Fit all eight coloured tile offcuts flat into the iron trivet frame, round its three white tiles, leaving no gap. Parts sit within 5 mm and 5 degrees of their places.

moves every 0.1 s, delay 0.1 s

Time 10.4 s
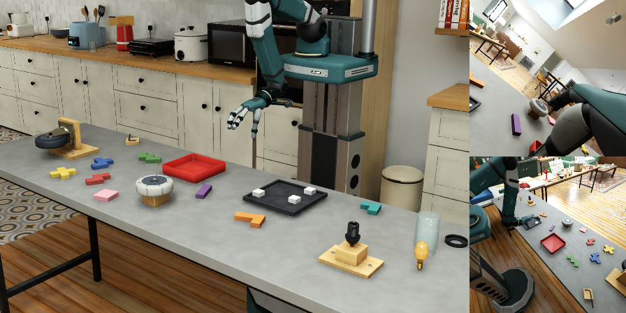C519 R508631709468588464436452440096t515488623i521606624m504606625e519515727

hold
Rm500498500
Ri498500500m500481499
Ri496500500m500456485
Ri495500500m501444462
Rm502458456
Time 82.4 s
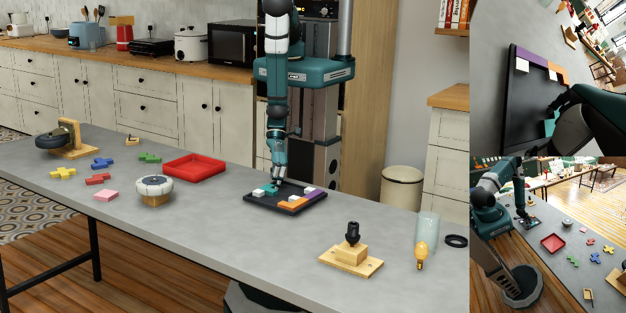C519 R533665677481597512509514401045t515506625i515588626m506544574e533522683

R498499497
hold
hold
R500498501
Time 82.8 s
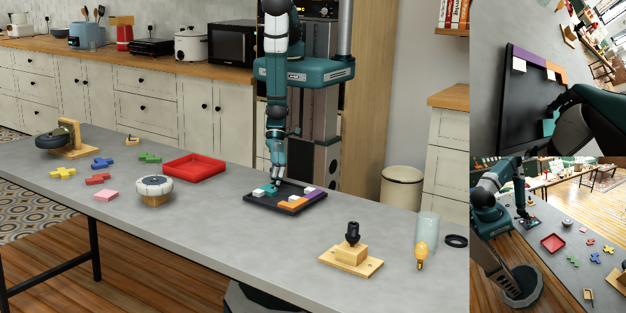C519 R532665677481597512508514401045t515506625i516588626m506544574e533522683

R501496502
R501492501
R500489500
R500492500
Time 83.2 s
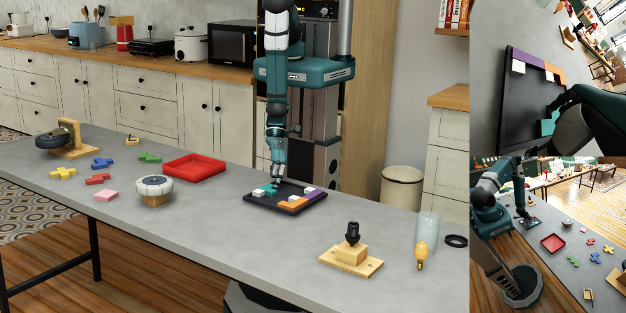C519 R532661677482598512509514401045t515506625i516588626m506544574e533518684

R500497501
hold
hold
R493492499500502500500t500498500i500502500
R482485497499505500500
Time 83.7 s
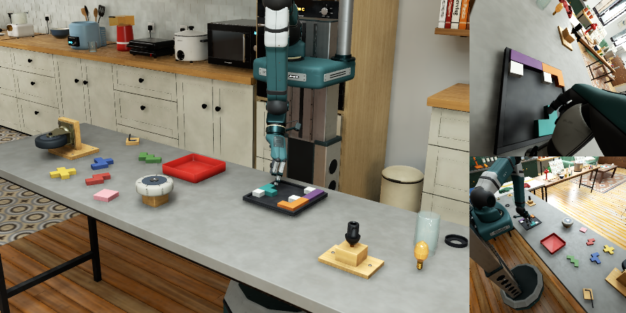C519 R532660677482597513508514401045t515505625i516588626m506544574e532516685

R466484496498509501500t500498500
R451487497497513501500
R441493499498516502500
R436497503498516502500
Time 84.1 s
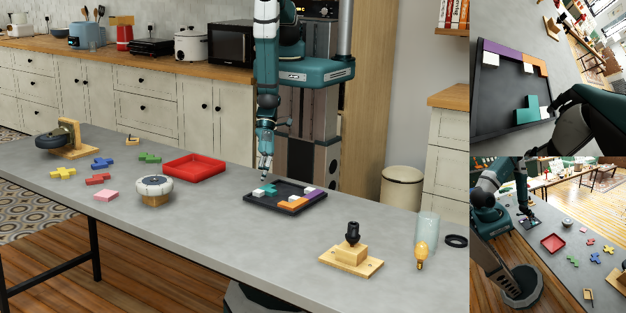C519 R516654675482598512492511401048t515504625i516590626m506544574e519511692

R434499508499516502500
R434500512499516502500
R435500516499515502500
R436500520500515503500
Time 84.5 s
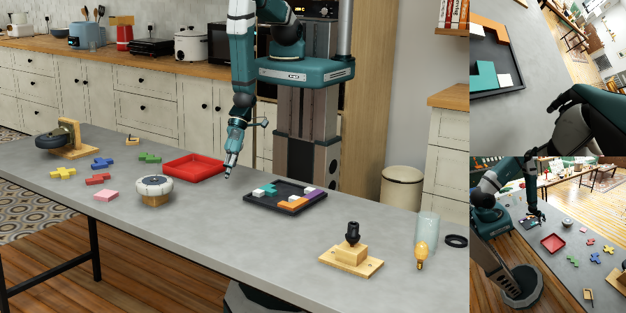C519 R489654679483597515469509405048t515504625i516590626m506544574e502511701

R437500523500514503500
R438500525500514503500
R439500528500514502500
R440500531500513503500
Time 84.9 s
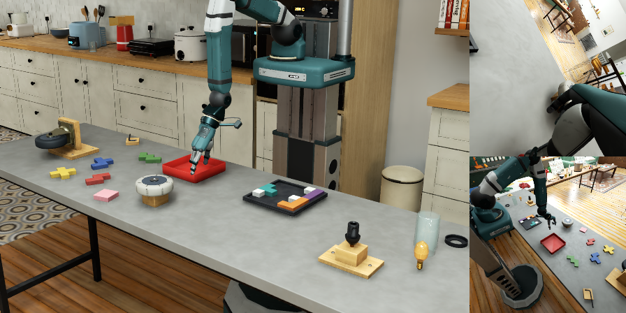C519 R463654688484597518449507414048t515504625i516590626m506544574e489512713

R441500533500512503500
R443500534500512503500
R444500536500512503500
R445500538500511503500
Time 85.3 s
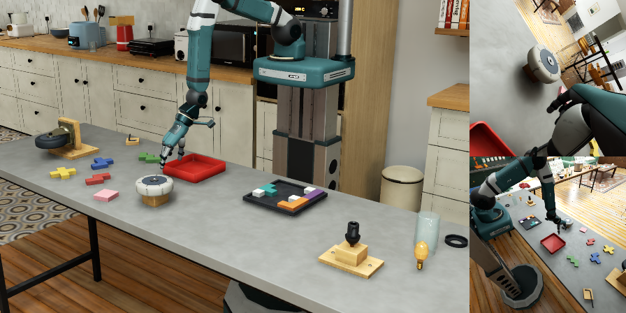C519 R439654701484597520434505425048t515504625i516590626m506544574e479515726

R446500538501510503500
R447500539501510503500
R447500539501509503500
R448500539501508503500
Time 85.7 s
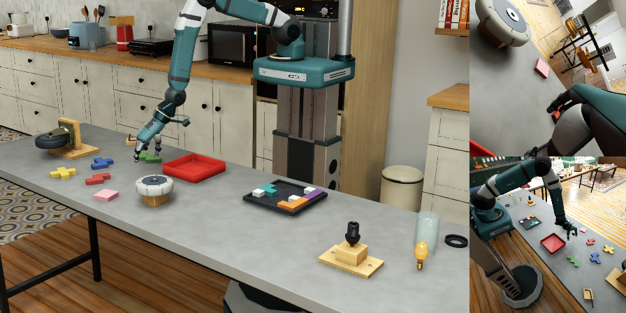C519 R416654717484596523423503436048t515504625i515590626m506544574e472520737

R449500540501508503500
R449500540501508503500
R449502539501507503500
R451505537502505503500
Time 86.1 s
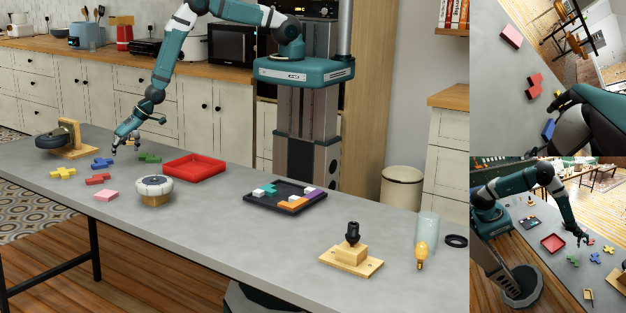C519 R394654733484595526416501445048t515504625i516590626m506544574e467528748

R458510531502504502500
R466516524501503501500
R479520516501502501500
R490519508
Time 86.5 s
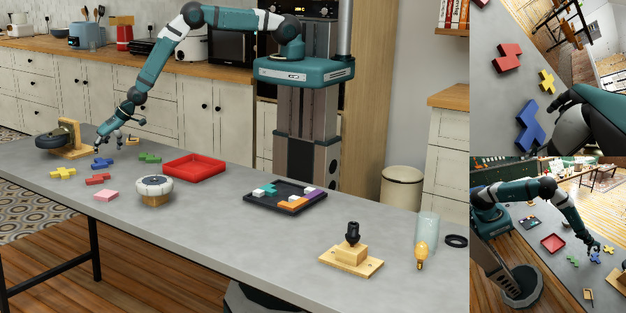C519 R377659746484594529413501451048t515504625i515590626m506544574e464541754

R496512502
R499504500
hold
hold
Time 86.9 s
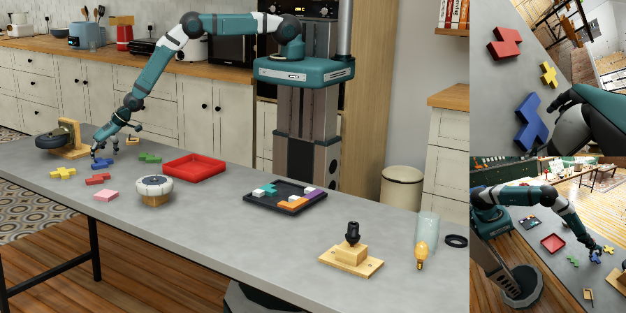C519 R375663747484594530413501451048t515504625i516590626m506544574e463545754

hold
hold
R501500499
hold
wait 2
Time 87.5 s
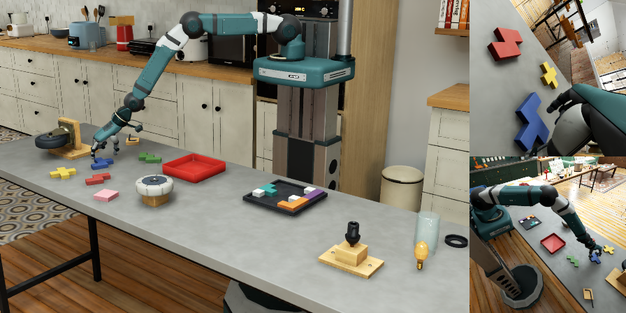C519 R376663747484594530413500451048t515504625i516590626m506544574e463545754

R501505499
R502510499
R501513499
R500512500t500505500i500495500
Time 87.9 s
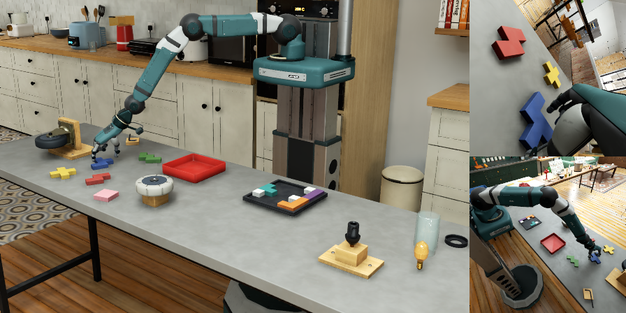C519 R376667746484594529413500451048t515504625i515590626m506544574e463548754

R500510500t500511500i500489500
R500505500t500511500i500489500
R500502500t500510500i500489500
Rt500499500i500498500
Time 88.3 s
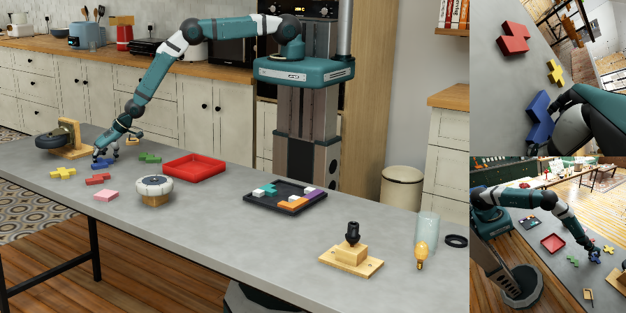C519 R376670746484594529413500451037t515511625i515582626m506544574e463550754

Rt500506499i500492499m500500498
Rt501512498i501487498m500500497
R501501500t501515498i501485498m500500497
Rt501517498i501483498m500500497
Ri502483498m500500497
Rm500500497
Rm500500497
hold
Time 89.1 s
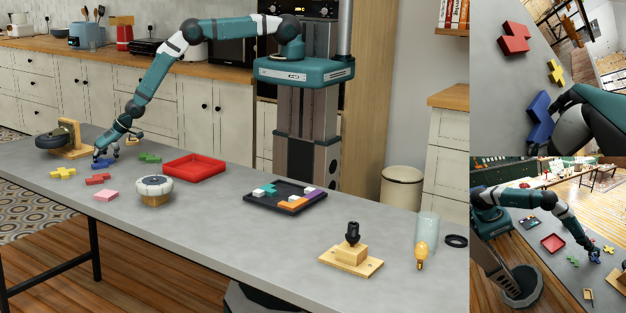C519 R376670747484594529413500451035t515512624i515581625m506544567e463550754

Rt501515499i501484498m500500497
R500500500495506498500t501513499i501486499m500500497
R499500500490513495500t501511499i501488499
R499500500487518494500t501510499i501489499m500501498
R499500500485520495500t502509499i501490499
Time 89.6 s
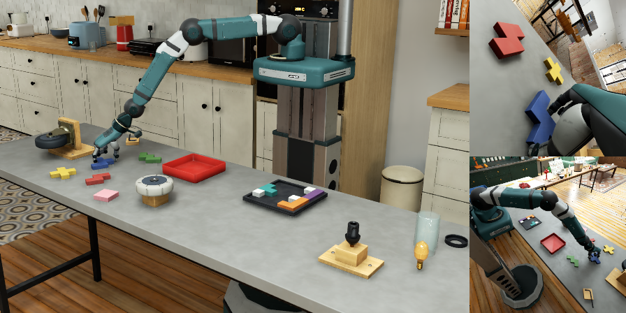C519 R376670746491597522407500462035t514512624i515581625m506544564e463551754

R500500500485521496500i500491499
R500500500485521497500t502509500
R500500501485521498500t502508500i500492500
R500500501485521500500
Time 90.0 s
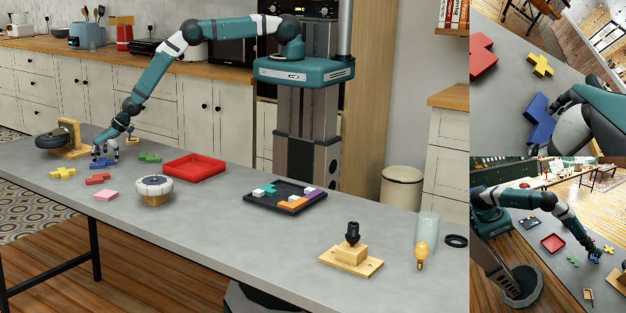C519 R377670745500600500400500492036t514511624i515580625m506545563e463551756

R501501501485521501500
R501501501484520502500i501492499
R501501500484520503500
R502501500484520505500m500500501
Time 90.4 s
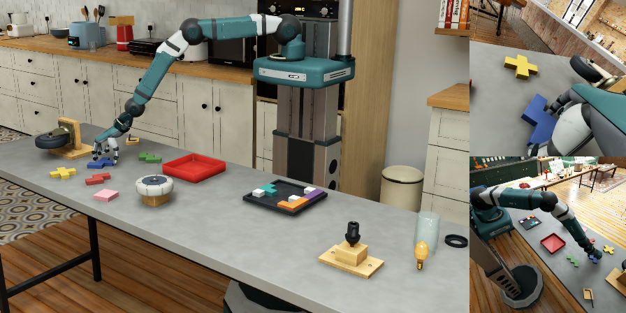C519 R377670744495597478403500523036t515511624i515580626m506545563e463550757

R502502500484519506500
R502502500484517507500
R502502500486514508500
R501501500488511507500
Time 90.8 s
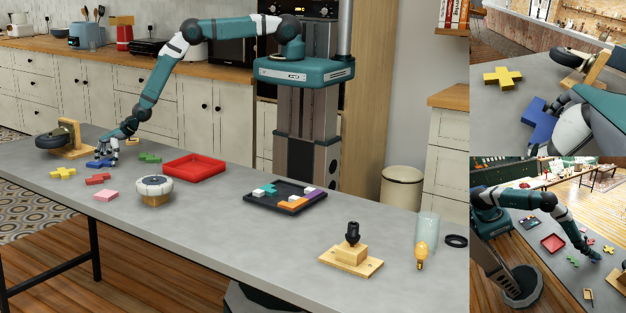C519 R377670744477588459412500548036t515511624i515580625m506545564e463551757

R501501500493507504500
hold
hold
R500499500t500506500i500495500
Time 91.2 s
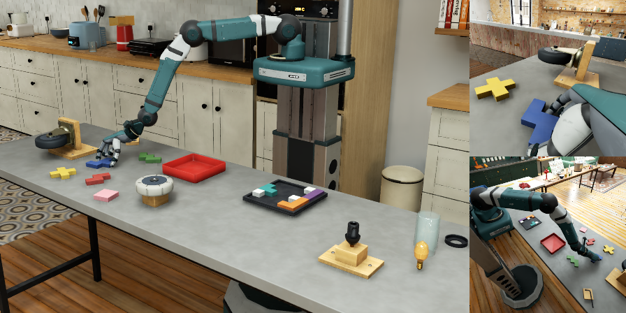C519 R377670743470583453416500555037t515511624i515580625m506545564e463552757

R500499500500500500500t500502500i500498500
R500499500t500499500i500501500
R500498500t500497500i500503500
R500497500t500495500i500505500
R500495500t500498500i500503500m500499502
R499488500503497498500t500493500i500508500m500499505
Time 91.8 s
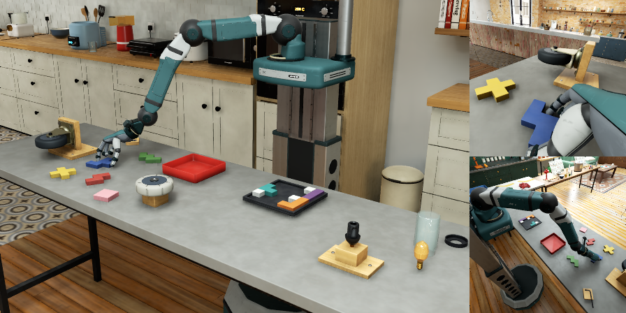C519 R377669744470583453416500555042t515507624i515585625m506545564e463551757

R498481499507494496500t500495500m500499507
R498484497513487493500m500500506
R497491495518481491500t500499500m500500505
R496496494521477492500
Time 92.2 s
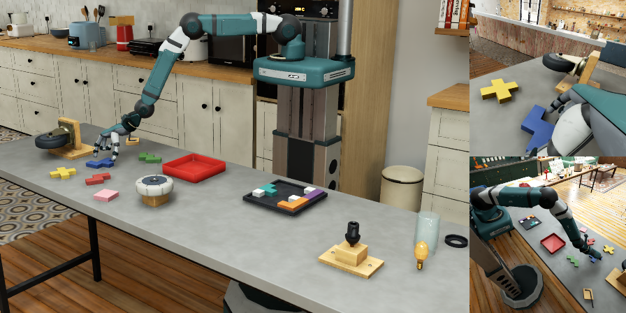C519 R376663743482591462410499543050t515502624i515591625m506544571e463544756

R496498494521474494500m500500502
R497499494521473496500
R499499495520473498500
R500499495520473500500
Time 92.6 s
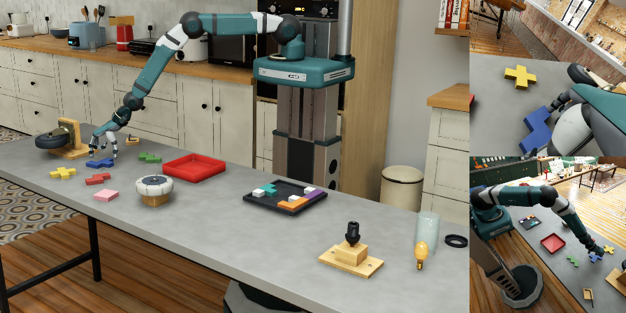C519 R376663742499599489400499505050t515502624i515591625m506544574e463545754

R500499494520472502500
R500500494520472504500
R501501495519473506500
R503502495519474509500
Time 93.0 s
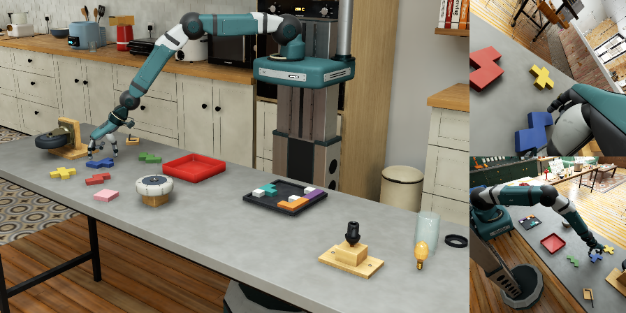C519 R375663741493598518407500464050t515502624i515591625m506544574e464545752

R503501495519475511500
R503501496517478512500
R503502497514483511500
R502503498511487509500
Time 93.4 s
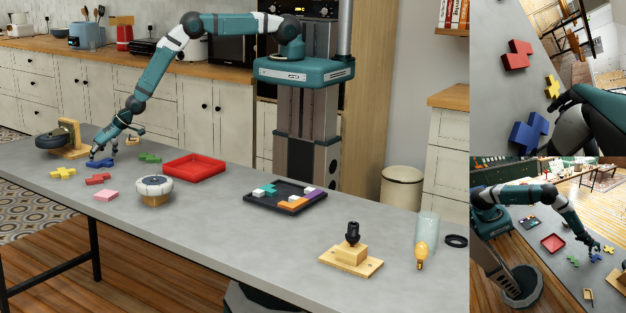C519 R376663740468587537425500434050t515502624i515591625m506544574e464544749

R501503498508491507500
R501502499504496505500
R501501500501499502500
R500500500
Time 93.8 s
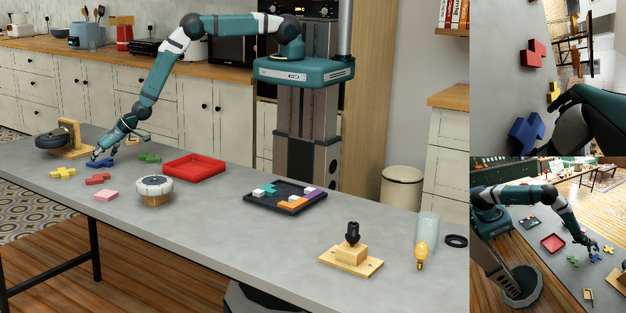C519 R376664739456580541432500427050t515502624i515591625m506544574e464546749

hold
R500501500
R500505500
R500509500499501499500
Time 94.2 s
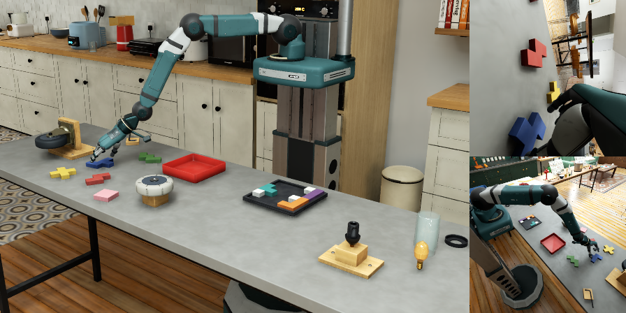C519 R376665739456580541432500427050t515502624i515591625m506544574e464546749

R500512500
R501513500500500500500t500505500i500494500
R500509500t500511500i500488500
R500506499t500511500
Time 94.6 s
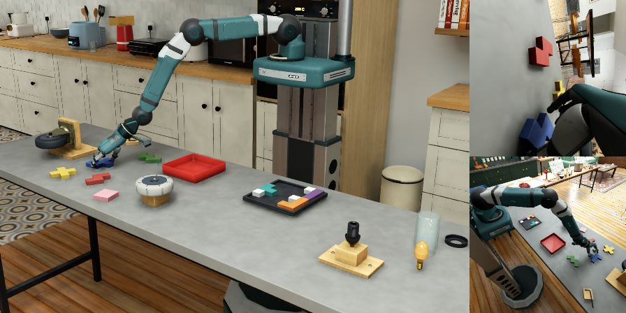C519 R376669739457581540432500427043t515506625i515586626m506544574e464551749

Rt500511500i500489500
Rt501499500i501499500
R500500500t502505500i501494500m500500499
Rt502512499i501488499m500500497
Rt502516498i501484498
Rm500500497
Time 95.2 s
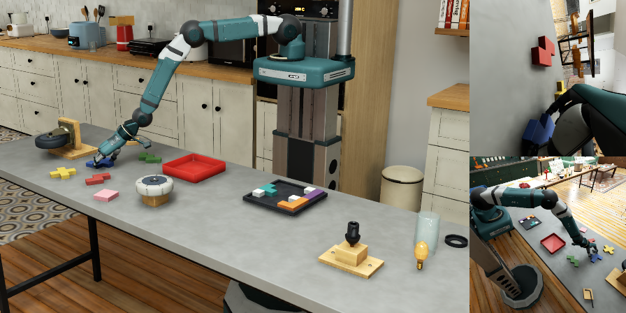C519 R376670739457581540432500427036t515511624i515581626m506544572e464552749

Rt502517498i502483497m500500497
Ri502483498m500500497
Rm500500497
R500500500499501499500t501515499i501485499m500500497
R498500500495505495500t501513499i501487499m500500497
R497499500491510492500t501511500i500489499m500500497
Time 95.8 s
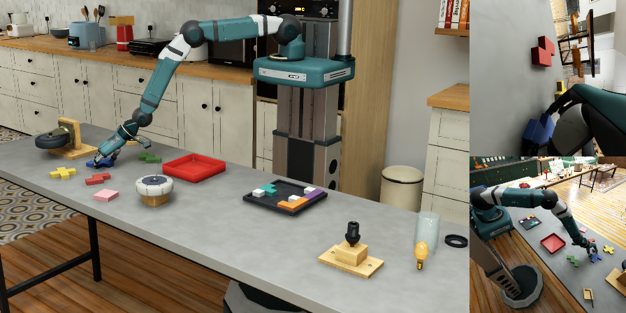C519 R376670739459582540431500428036t515511624i515581626m506544567e464552749

R495499501488513490500t501510500i500490499m500500497
R494499501487515489500t502509500i501491499m500501498
R494499501487517490500m500501498
R495499501486518492500t502509499i501492499
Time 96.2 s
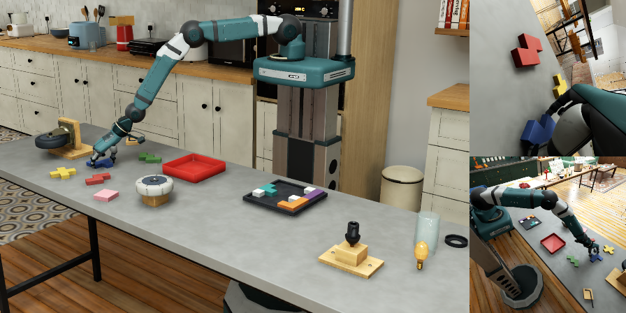C519 R374670739479593531417500444037t515510625i515581625m506544563e464553750

R495500502486519493500t501508499
R495500502486519494500i500493500
R495499503487519495500t501508500m500500501
R496500503487518496500
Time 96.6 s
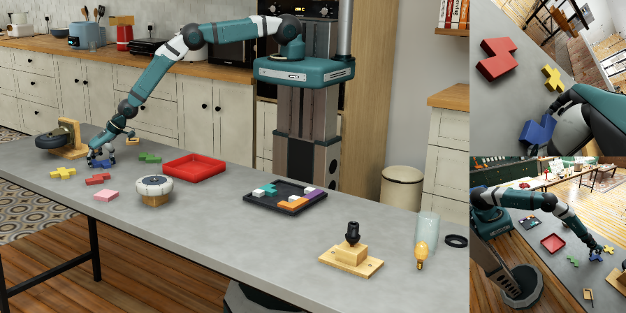C519 R373670739495599514405500469038t515510624i515581625m506545563e464555752

R497500502489516498500
R498500502491513499500
R499500502495507499500
hold
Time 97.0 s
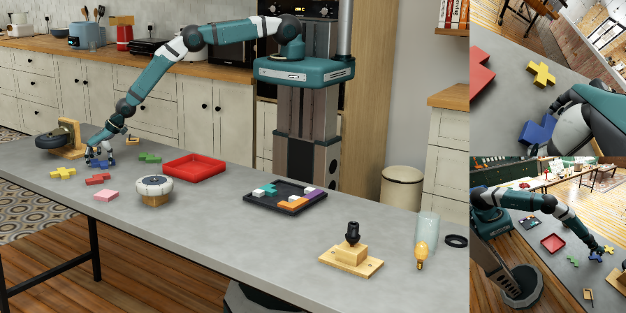C519 R372670739500600499400500490037t515510624i515581626m506545563e464556753

hold
R500500501500500500500
hold
hold
R500500501
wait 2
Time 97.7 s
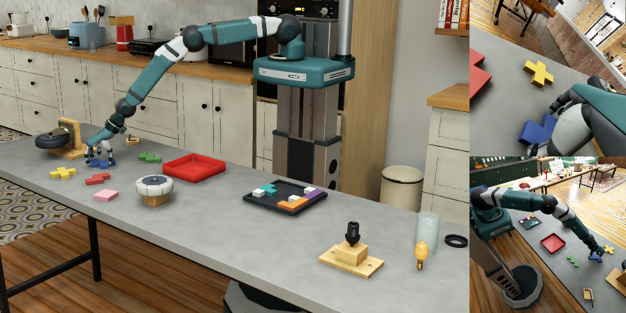C519 R372670740500600499400500491037t516510625i515581626m506545563e463556753

hold
Rt500503500i500496500
R500499500t499500500i500500501
Rt500498500i500502500
R500498500t500496500i500504500
R500497500t500493500i500508499m500499503
R500496500t500496500i500504500m500499505
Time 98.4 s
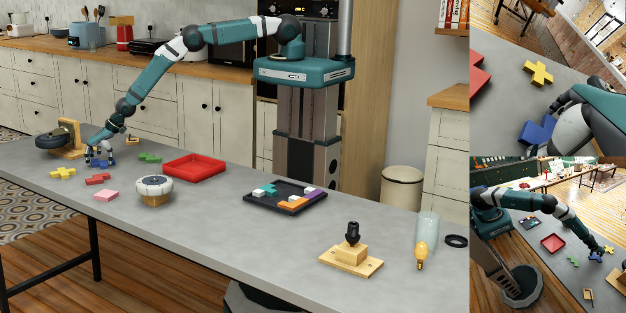C519 R372669740500600499400500491042t515508625i515585626m506545564e463555753

R501489501501499500500t500487500i500513500m500500506
R502482503503496500500t500483499i500515499m500500506
R504485506506492501500t500486498i501514497m500500505
R506493509509489501500m500499504
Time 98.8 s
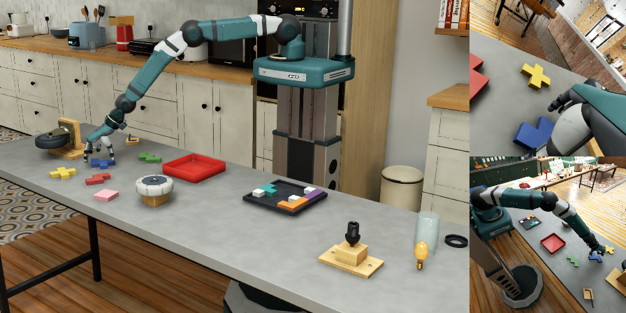C519 R372664741500600502401500487066t515491624i515601625m506544571e463549753

R506499509508490501500
R504501506506492501500
R502501503
R501500501501498500500
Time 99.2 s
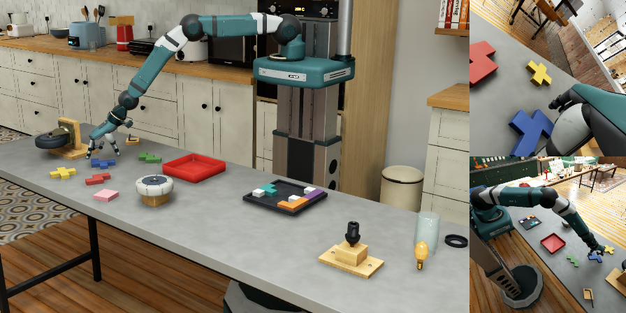C519 R374663744497599513404500474069t515488623i516601625m506543574e463547754

hold
R500500500500500500500
hold
hold
R500500499
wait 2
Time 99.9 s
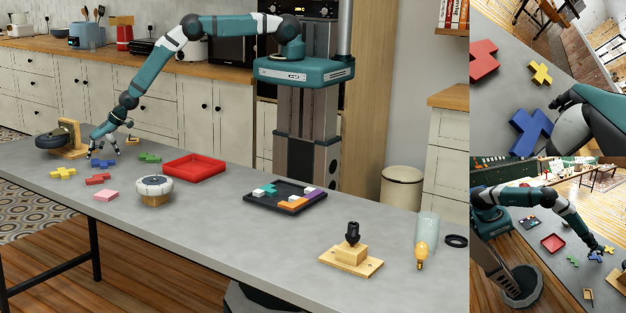C519 R374663744497599513404500473069t515488623i516601625m506543574e463547754

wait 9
R501505500
R501510500
R501513500
R500512500t500510501i500495500
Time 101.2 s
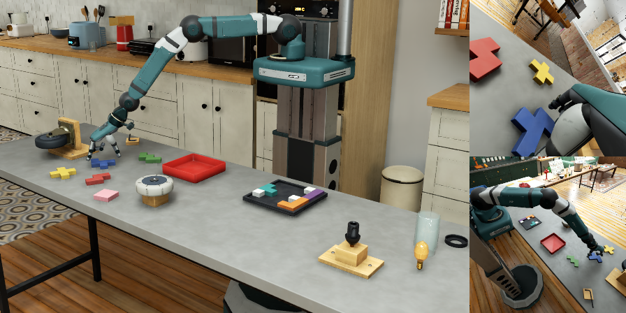C519 R375666744497599513404501473069t515488623i516601625m506543574e463550754

R500509500t500517501i500489500
R500506499t500516501
Rt500505501i500504499
R500502500t501506502i500497502
